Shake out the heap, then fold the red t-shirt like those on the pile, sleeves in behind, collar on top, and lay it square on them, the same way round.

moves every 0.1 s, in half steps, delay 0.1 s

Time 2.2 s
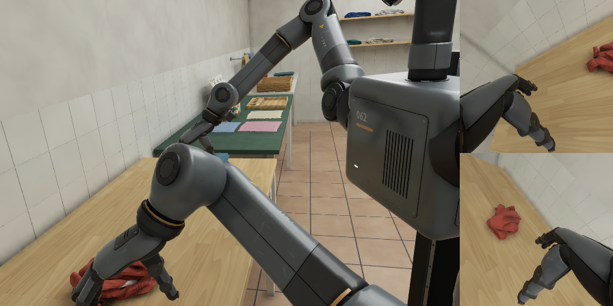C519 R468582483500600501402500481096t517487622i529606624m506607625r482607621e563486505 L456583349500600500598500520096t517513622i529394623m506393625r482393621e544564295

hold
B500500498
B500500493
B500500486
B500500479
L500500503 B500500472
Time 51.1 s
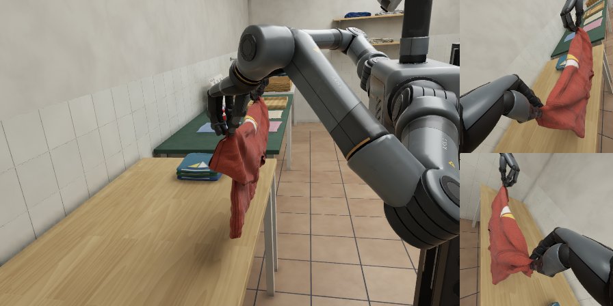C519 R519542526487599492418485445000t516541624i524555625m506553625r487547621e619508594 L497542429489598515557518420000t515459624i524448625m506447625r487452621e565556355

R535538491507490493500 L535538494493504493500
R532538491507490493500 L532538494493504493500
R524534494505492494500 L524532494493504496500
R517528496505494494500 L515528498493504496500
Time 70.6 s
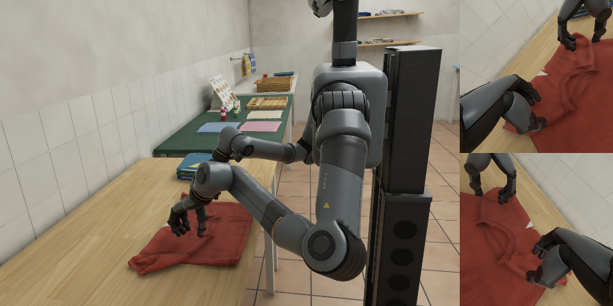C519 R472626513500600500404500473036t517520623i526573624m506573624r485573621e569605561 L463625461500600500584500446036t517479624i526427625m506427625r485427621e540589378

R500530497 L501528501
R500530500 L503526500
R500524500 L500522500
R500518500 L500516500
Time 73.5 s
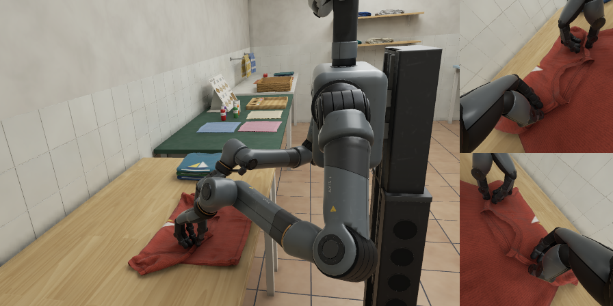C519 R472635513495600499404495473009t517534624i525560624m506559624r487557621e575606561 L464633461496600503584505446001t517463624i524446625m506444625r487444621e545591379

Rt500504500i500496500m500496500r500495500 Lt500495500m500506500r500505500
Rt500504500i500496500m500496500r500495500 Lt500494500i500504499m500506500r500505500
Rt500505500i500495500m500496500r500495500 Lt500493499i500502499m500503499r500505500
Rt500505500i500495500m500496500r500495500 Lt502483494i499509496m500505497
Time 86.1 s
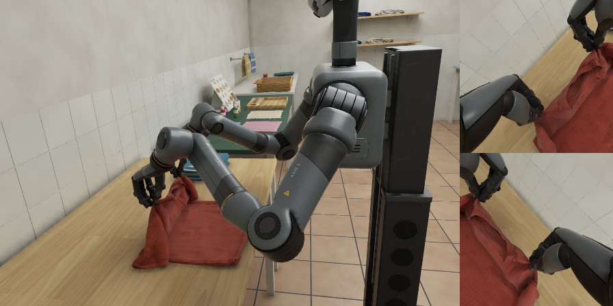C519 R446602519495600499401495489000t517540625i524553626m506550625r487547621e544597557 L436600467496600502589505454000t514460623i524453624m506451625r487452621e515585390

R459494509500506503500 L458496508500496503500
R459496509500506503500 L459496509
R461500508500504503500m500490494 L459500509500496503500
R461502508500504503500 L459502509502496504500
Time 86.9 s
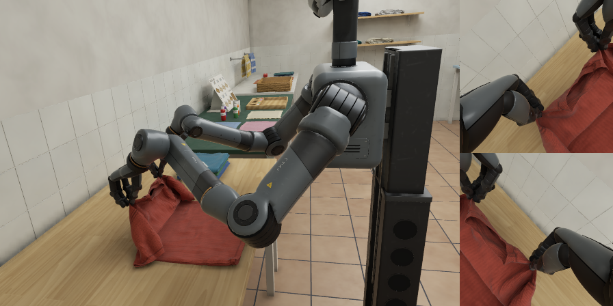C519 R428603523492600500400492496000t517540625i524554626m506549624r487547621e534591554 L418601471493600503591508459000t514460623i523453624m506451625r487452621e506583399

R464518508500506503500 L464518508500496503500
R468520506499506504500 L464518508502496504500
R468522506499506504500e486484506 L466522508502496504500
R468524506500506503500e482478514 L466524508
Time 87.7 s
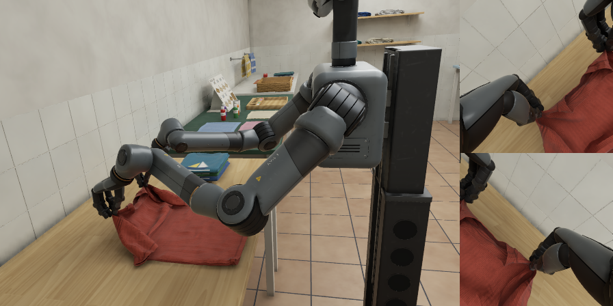C519 R413613526488599501401488505000t517540625i524554626m506549624r487547621e527585553 L402611474490599504593511464000t514460623i523453624m506451625r487452621e500582409

R475532504500504503500e486488495 L473530506500496503500
R476530506500506503500e485482502 L475532504500496503500
R478532507e486484498 L476534506502498504500
R478534504499504501500e485484492 L476534506502498504500
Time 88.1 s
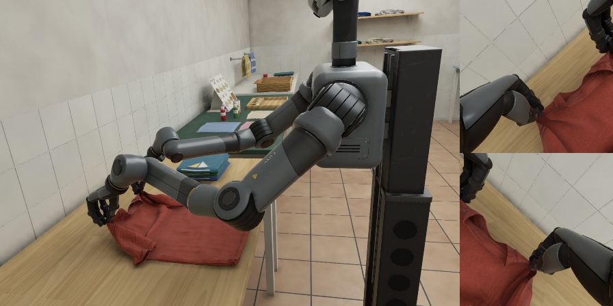C519 R408620528487599501401487508000t517540625i524554626m506549624r487547621e524582552 L396618476489599504593512467000t514460623i523453624m506451625r487452621e499582414

R482534502500504503500e486486495 L480534504
R483528504 L483530504500498500500
R488524505499502501500 L487524502
R492518500499502501500 L492518503500498503500
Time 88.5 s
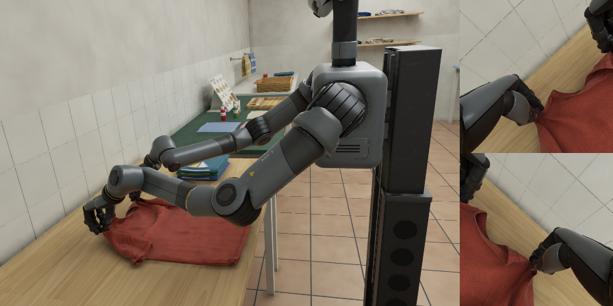C519 R403627529486599501402486510000t517540625i524554626m506549624r487547621e521579550 L392625477488599504594513468000t514460623i523453624m506451625r487452621e497582419

R497510500 L497510500
L500504500
hold
hold
hold
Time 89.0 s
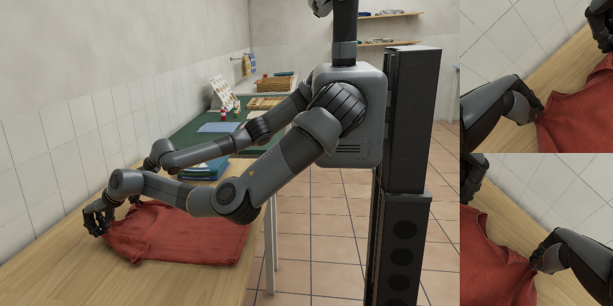C519 R403629529486599501402486511000t517540625i524554626m506549624r487547621e521579549 L391627477487599504594514469000t514459623i523453624m506451625r487452621e497582420

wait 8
R499502501500500503500 L497502500501500501500
R495506503500500506500 L494506500503500505500
R493512505502500510500 L493508499502500510500
R492514503502500513500 L491512498503500511500
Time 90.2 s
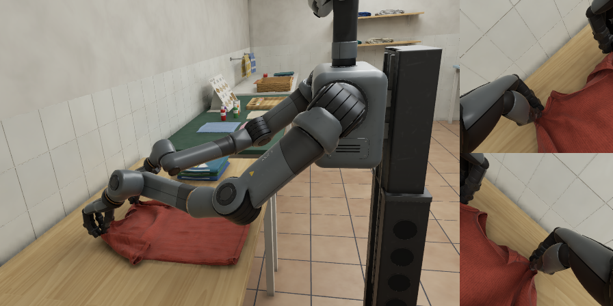C519 R402629529484599501402484511000t517540625i524554626m506549624r487547621e521579549 L390628477485599505594516469000t514459623i523453624m506451625r487452621e498583420

R492512503501502511500 L492512500503500511500
R492510503501500511500 L492510500503500511500
R495508503502500510500 L494508500502500510500
R497508503502500507500 L496506499502500507500
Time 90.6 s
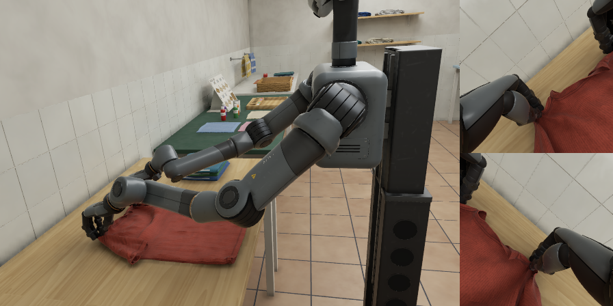C519 R400632530476597503404475511000t517540625i524554626m506549624r487547621e522581548 L388630477477597508592524469000t514459623i523453624m506451625r487452621e499585421

R499504501499500504500
L500500500
hold
hold
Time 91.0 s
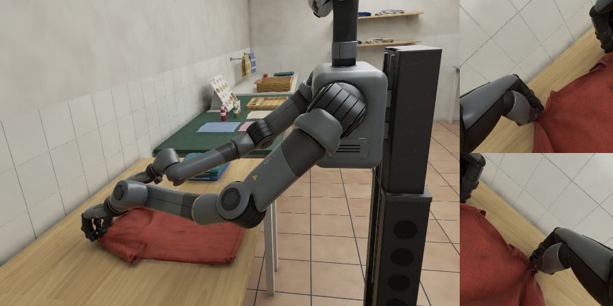C519 R399633530472596503405472511000t517540625i524554626m506549624r487547621e523582547 L388631477474596508591527470000t514459623i523453623m506451625r487452621e500585421

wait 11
R497498500t506540479 L497500500i498519490
R493498502t504530486i499482492m500496497r500505500 L492498500t506476488i499511494m500506495r500496501
R490498502t501507495i500499498m500508499r499513501 L490496502t504495497i501495500m500491501r499489501
R490498502t500489499i501511500m500512500r499516500 L490498502t503512500i502482501m500485500r499486500
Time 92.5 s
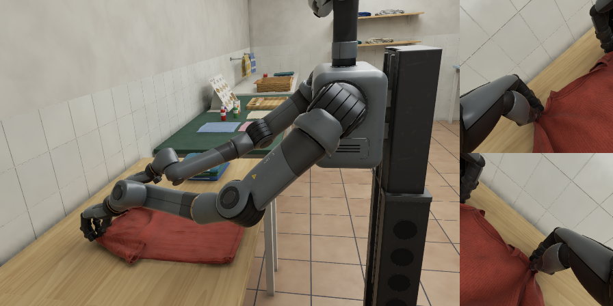C519 R398633531472596503405472511000t517541625i524554626m506550624r487550621e522581547 L386631477474596508591527470000t514459623i523453624m506450625r487450621e499585422

R492496500t500485499i501511499m500516501 L492498503t503516501i502482501m500487499r499485500
R493496502t500482500i501513499m500513501r499509500 L492496503t504517502i502482500m500489499
R492496503t500492500i501506499m500507500 L493496502t501507501i501492500m500495500
R490496502t500498500i500502500m500502500 L492496500i500498500
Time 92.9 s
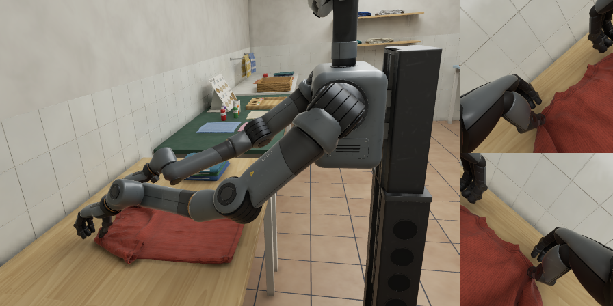C519 R397632531472596503405472511024t517526623i525567625m506567624r486565621e520579545 L384630478474596509591527470025t517474623i525433624m506434624r486434621e498583423

Lt499499500
hold
hold
Lt500499500
R501496501t500498500i500503500m500502500r500503500 L500496500t500502500i500497500m500497500r500496499
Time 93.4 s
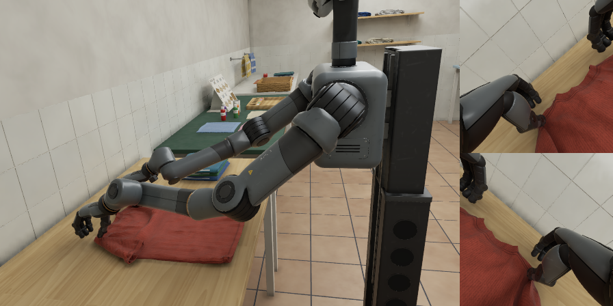C519 R396632531472596503405472511025t517526623i525567625m506568624r486567621e519578544 L384630478474596509591527470025t517474624i525433624m506433625r486433622e497583424

R501484501501498501500 L501484499501502501500
R501470501t500498500m500502500 L501470499502504504500t500503500m500497500
R504456501500494503500t500494500i501506500m500506500r499506500 L503458497502506504500t500506500i501494500m500494500r499494500
R507450504500490503500 L505450494500508503500e497488465
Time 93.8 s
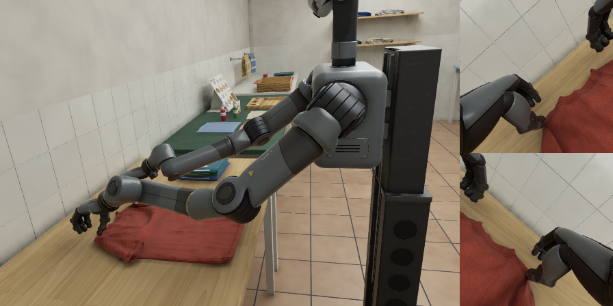C519 R396627531471596503405471510029t517524623i526570625m506570624r485570621e520578546 L384625478472596510590529468030t517477624i526430624m506430625r485429621e497583422

R515452508500486500500 L511452488499512499500
R526458507501482493500 L520460486497518495500
R539464508501480490500e518494561 L533464478495522490500
R549464509501478490500 L542466473495524490500
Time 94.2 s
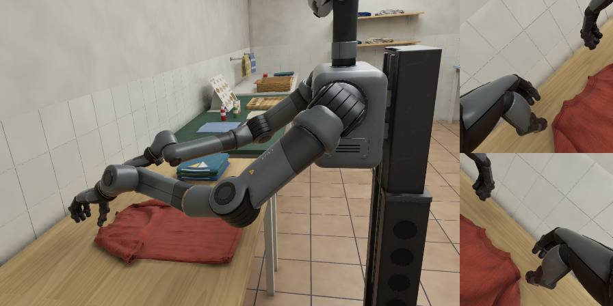C519 R400617532473596500404473498039t517519623i526575625m506575625r485575621e523579556 L387616475475596511587527458040t517481624i526425624m506425625r485425621e497579414

R559468509501476490500 L551468470495524490500
R564472509501478490500 L555472469495522490500
R564476509501478487500 L558476468495522490500
R563480508501478487500 L555480471495522490500
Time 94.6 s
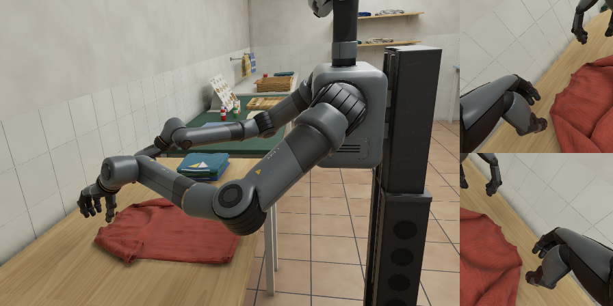C519 R413611534480598497404480482040t517519623i526575625m506575625r485575621e529578569 L398609468483598511579520442040t517481624i526425624m506425625r485425621e499575400

R557484505501478490500 L550484474495522490500
R553488507502476489500 L544486478492524491500
R547490507504476490500 L541490481492524491500
R543492506504476490500 L539490484494524492500
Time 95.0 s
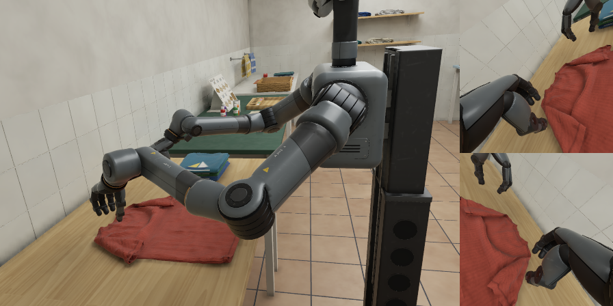C519 R425607535488599496407488465040t517519623i526575625m506575625r485575621e535576579 L409606463491599508569512429040t517481624i526425624m506425625r485425621e502571391

R543492503504476490500 L539492484493524493500
R541492502504476490500 L537494485493522493500
R540494503505478491500 L536496487493522493500
R534496504504480493500 L531496490494520495500
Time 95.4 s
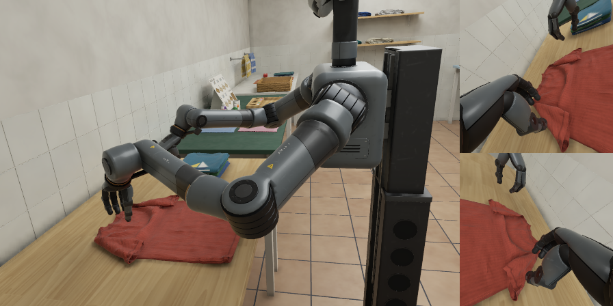C519 R435606536495600498414495449040t517519623i526575625m506575625r485575621e538573584 L418605460497600503556505417040t517481624i526425624m506425625r485425621e503568386

R526498501502484494500 L525496493494516495500
R520498499502488494500 L518498495496512496500
R510500501501492496500 L508500497
hold
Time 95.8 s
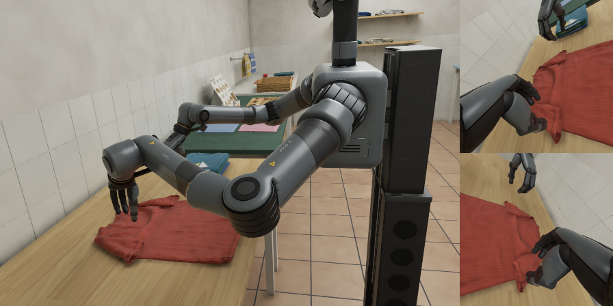C519 R440606536499600500420500439040t517519623i526575625m506575625r485575621e540571587 L423604458499600500546500411040t517481624i526425624m506425625r485425621e504566384

R500500500
hold
R504500498t500501500i500499500r500499500 Lt500499500i500501500m500501500r500501500
R518500492500498500500m500499500 L500500503
R535500485500496500500 L499500504500496500500
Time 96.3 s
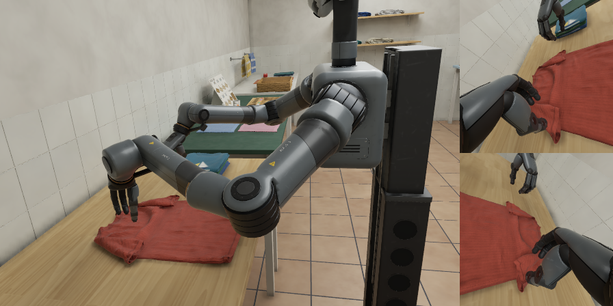C519 R441606536500600500421500439039t517519623i526575625m506575625r485575621e540571587 L423604458500600500547500411040t517481624i526425624m506425625r485425621e504566384

R554502476500492500500 L500500506500492500500
R569504468500490500500 L499500507500490500500
R571504462500488500500e537504519 L499502507500490500500
R567504458500488500500 L499504507500490500500
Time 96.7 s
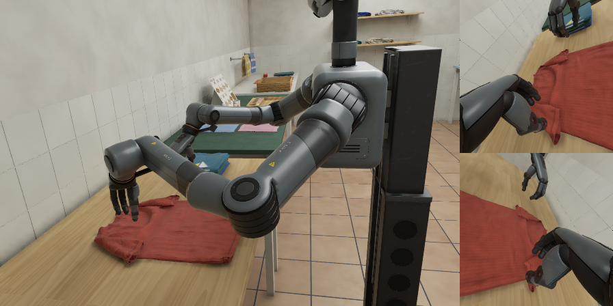C519 R451606531500600500424500435038t517520623i526574625m506574624r485574621e546573590 L423605459500600500551500414038t517480624i526426624m506426625r485425621e504566384

R563506457499488499500 L499506507500490500500
R558508456499488499500 L496508507500490500500
R555506453499488499500 L499508507500490500500
R551506452500488500500 L499508507500492500500
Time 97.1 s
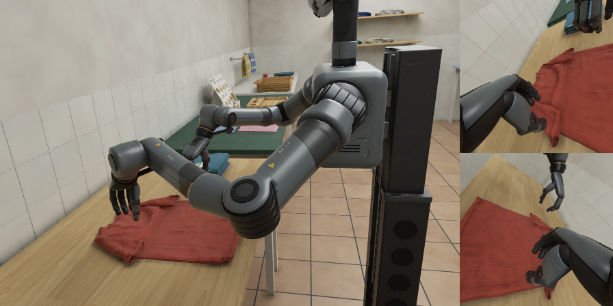C519 R465607522499600500430499428038t517520623i526574625m506574624r485574621e552574592 L422606461500600500557500418038t517480624i526426624m506426625r485425621e504567385

R545506452500488500500 L498508506500492500500
R541506451501490499500 L499508504500490500500
R535506451501490499500 L499510504500490500500
R531508450499488499500 L499512504500490500500
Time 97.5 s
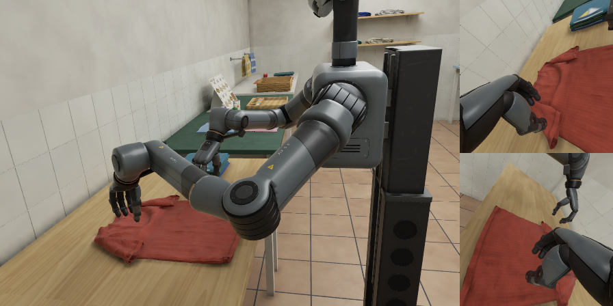C519 R476609510500600500437500422038t517520623i526574625m506574624r485574621e553578590 L422608462501600500563500423038t517480624i526426624m506426625r485425621e504569386

R528506445499490499500 L499512504499490501500
R523506441500490500500 L499512504499490501500
R522506434500490500500 L499512504500490500500
R519508431500492500500 L499512501500490500500
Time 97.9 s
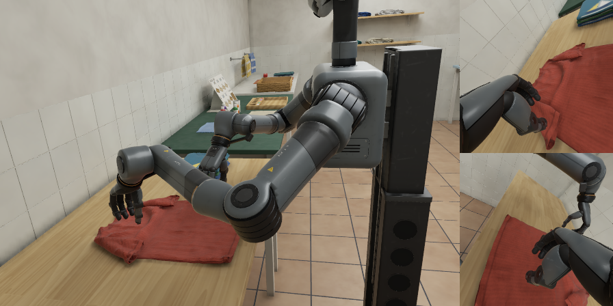C519 R481610499500600500443500418038t517520623i526574625m506574624r485574621e550580587 L422610463500600500569500427038t517480624i526426624m506426625r485425621e505570386

R517508427499492501500 L499512501500490500500
R516508425499490501500 L499512501500490500500e503502500
R513510426500490500500 L500514500500492500500
R510512426500490500500 L500514500500492500500
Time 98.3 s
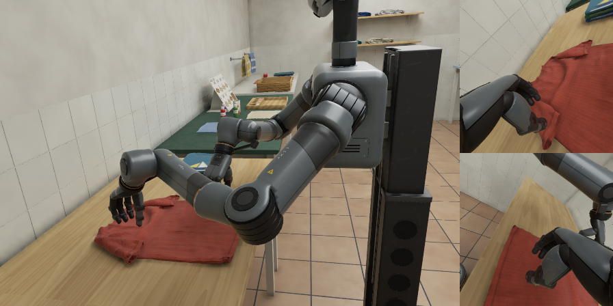C519 R485612483500600500449500414038t517520623i526574625m506574624r485574621e543584578 L421613464500600500574500433038t517480624i526426624m506426625r485425621e505572387

R507512426500490500500 L500516500500492500500
R504512426500490500500 L499518501501494501500
R502514432499492501500 L499522501501494501500
R499518435497492500500 L500524500500494500500
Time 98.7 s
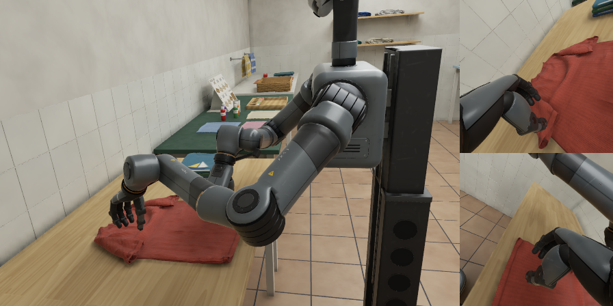C519 R486615467500600501456501410038t517520623i526574625m506574624r485574621e535586566 L421616464500600500578500437038t517480624i526426624m506426625r485425621e506574388

R499524438499494499500 L501526501500494500500
R498532442500496500500 L501526501500494500500
R495538445499496501500 L500528500500494500500
R496538451 L499524499499494501500
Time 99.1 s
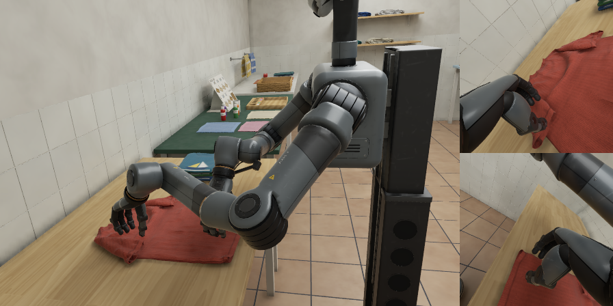C519 R486620453501600500460501408038t517520623i526574625m506574624r485574621e531588555 L421622464500600500580500441038t517480624i526426624m506426625r485425621e507576389

R495532463499498501500 L500520500
R496524475 L501514501500498500500
R498512487 L501508501
R501504496
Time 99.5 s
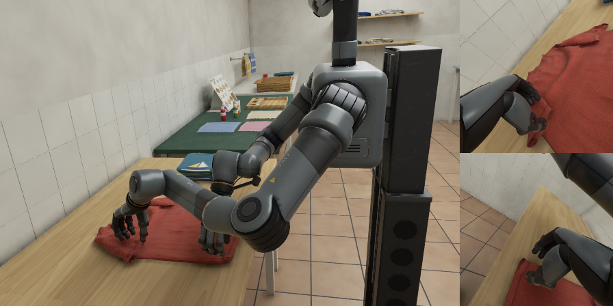C519 R485628444500600500461500408038t517520623i526574625m506574624r485574621e530589548 L421626464500600500582500443038t517480624i526426624m506426625r485425621e508578390

hold
hold
R500506500 L501502499503500503500t500497500i500502500m500503500r500502500
R499512499 L504508498505500507500t500495500i500504500m500505500r500505500
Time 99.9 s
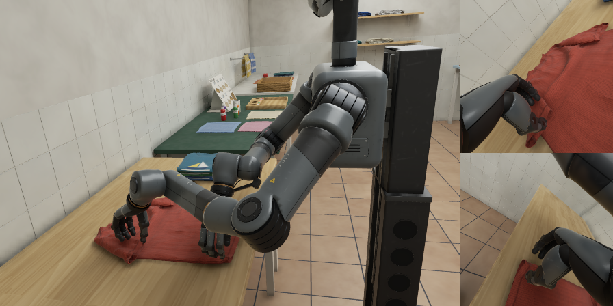C519 R485628444500600500461500408038t517520623i526574625m506574624r485574621e530589548 L421627464500600500582500443038t517480624i526426624m506426625r485425621e508579390

R499518499 L507514498506500511500t500496500
R500524500 L507516498508500512500i500504500
R500526500 L506514500509500511500t500496499i500502500
R500522500 L506514500509500511500t500499500
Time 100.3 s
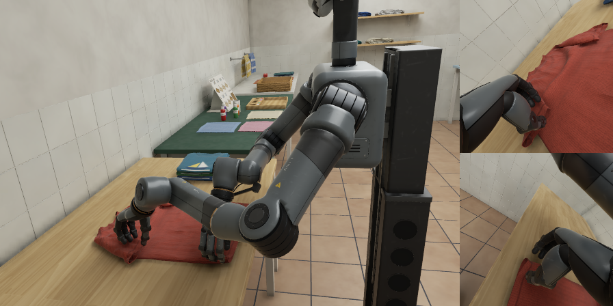C519 R484632444500600500461500408038t517520623i526574625m506574624r485574621e531590547 L422630463493600505582508443030t517476624i526430624m506430625r485430621e513581388

R500518500 L506512500506500511500t500497500m500501500r500504500
R501512499 L504508498505500507500t500501500r500501500
R501506499 L503504500
Lt500502500r500498500
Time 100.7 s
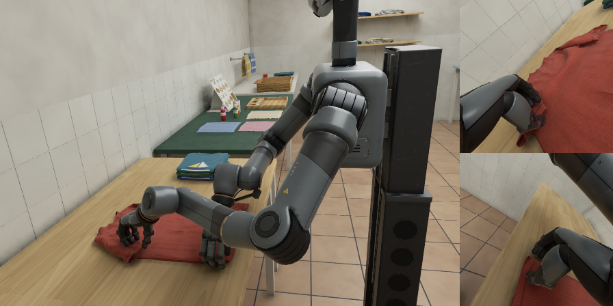C519 R484636443500600500461500408038t517520623i526574625m506574624r485574621e532591547 L423632464486599510581517444026t517474623i526431624m506431625r486433621e517584387

hold
Rt500499500
Lm500499500
R500502503 L496502502
R500506503 L492502503
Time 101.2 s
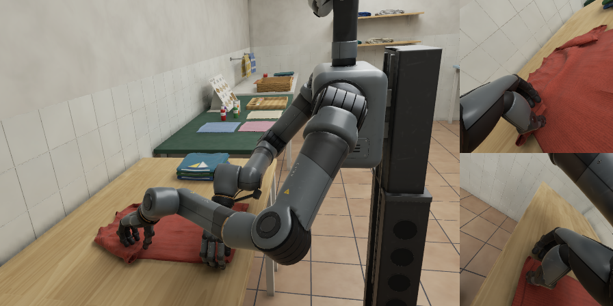C519 R484636443500600500461500408038t517520623i526574625m506574624r485574621e532591547 L423632464486599510581517444028t517475623i526431624m506431625r485431621e517584387

Rt500499501
R500504503
hold
hold
Rt500502500i500497500m500497500r500496500 Lt500498500i500501500m500503500r500502500
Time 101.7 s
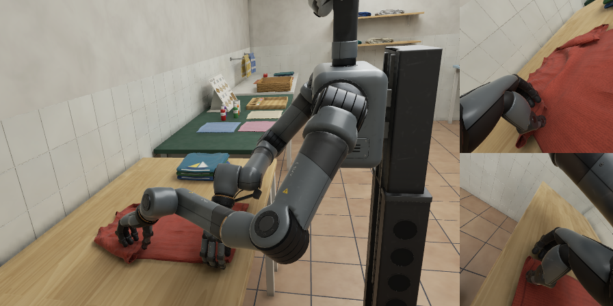C519 R485636444500600500461500408037t517520624i526574625m506574624r485574621e532591547 L422632464486599510581517444028t517475623i526431624m506431625r485431621e516584388

Rt500505500i499495500m500495500r501494500 Lt500496500i500503500m500505500r500504500
Rt500505500i499495500m500495500r501494500 Lt500496500m500505500r500504500
Rt500505500i499494500m500495500r501494499 Lt500496500i500503500m500505500r500504500
Rt500506500i499494500m500495500r501494499 Lt500497500i500503500m500505500r500504500
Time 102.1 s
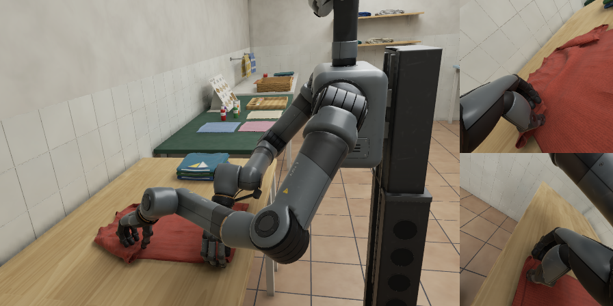C519 R485636444500600500461500408030t517523624i526569625m506569624r486568621e532591547 L422632464486599510581517444021t517472623i525433624m506435625r486434621e517584388

Rt500506500i499494500m500495500r501494500 Lt500497500i500503500m500505500r500504500
Rt500506500i499494500m500495500 Lt500497500i500503500m500505500r500504500
Rt500507500i499494500m500495500r500495500 Lt500496500i500504500m500505500r500505500
Rt501507499i499494500m500495500r500494500 Lm500505500r500505500
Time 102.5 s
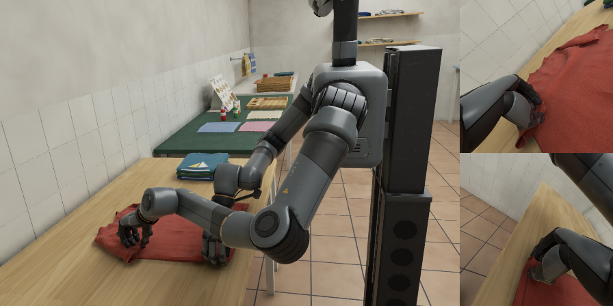C519 R485636444500600500461500408019t516527624i525562625m506563625r486562621e532591547 L422632464486599510581517444013t517468623i525437624m506441625r486439621e516584388

Rt501508499i499494500m500495500 Lt500496500i500504500m500505500r500505500
Rt501508499i499493499m500495500r500495500 Lt500496500i500504500m500506499r500505500
Ri499493500m500495500r501494500 Lt500496500i500504500m500506499r500505500
Rt500505500i499494500m500495500r501494500 Lt500496500i500504500m500505500r500505500
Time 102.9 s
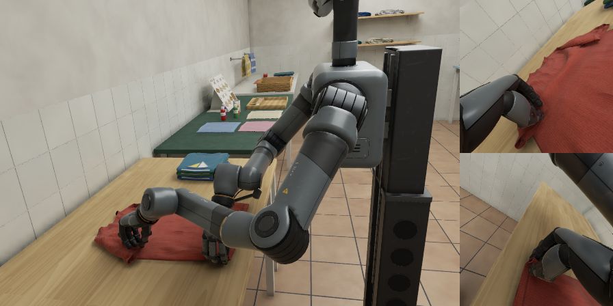C519 R485636444500600500461500408005t517534624i524554625m506557625r487555621e532591547 L422632464486599510581517444002t517464623i525442624m506448624r487446621e516584388

Rt500505500i499494499m500495500r501494500 Lt500496500i500504500m500504500r500505500
Rt500506500m500495500r500495499 Lt500496500i500504500r500505500
Rt500502499i500498499m500494499 Lt500495500i500504500
Rt501511497i499494498m500497498 Lt500495500i500505500
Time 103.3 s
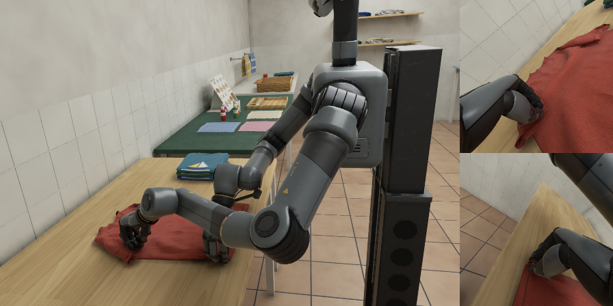C519 R485636444500600500461500408000t516535625i524551625m506552626r487548621e532591547 L422632464486599510581517444000t517460624i524446625m506452625r487452621e517584388

Rt503525491i499486494m500493496 Lt500494500i500505500
Rt505538483i498479490m500490494
Rt506540480i498477488m500489494 Lt502482493i499509496m500505497
Lt504469486i499517493m500509495
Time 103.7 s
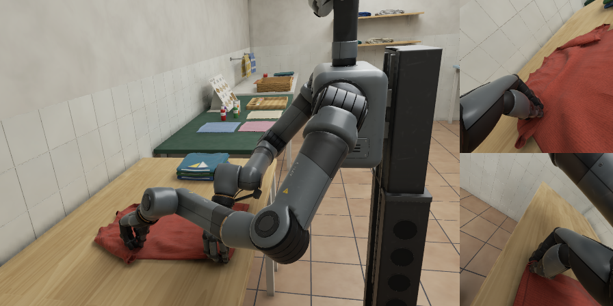C519 R485636444500600500461500408000t515537624i524550625m506552625r487548621e532591547 L422632464486599510581517444000t517459625i524449625m506451625r487453621e517584388

Lt506460478i498522489m500512493
Ri498478489 Lt506461479
Lt507463480
hold
hold
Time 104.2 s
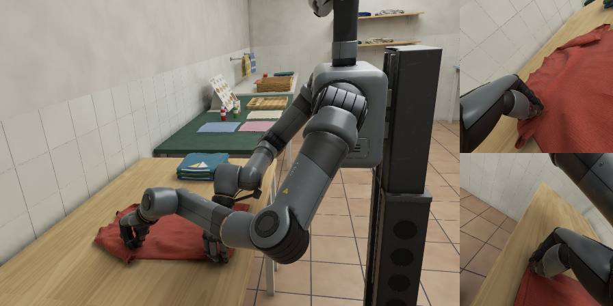C519 R485636444500600500461500408000t514538624i524549625m506552625r487548621e532591547 L422632464486599510581517444000t515455624i524450625m506451625r487453621e517584388

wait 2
R500496503 L499492504500498500500
R500486506 L499482507499496499500
R500478506 L499476510497496497500
R502476504 L499474510
R502476504 L499474507499498499500
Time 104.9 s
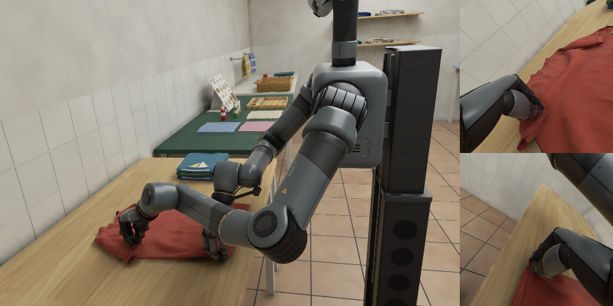C519 R485634445500600500461500408000t514538624i524549625m506552625r487548621e532590548 L422629465487599509582516446000t515455624i524450625m506451625r487453621e516584388

R502476504 L499478507498496496500t502501500i500500499m500498500r500496500
R500486503 L499486504t501503500i500498500m500497500
L500494503500500500500t500503499m500497500
hold
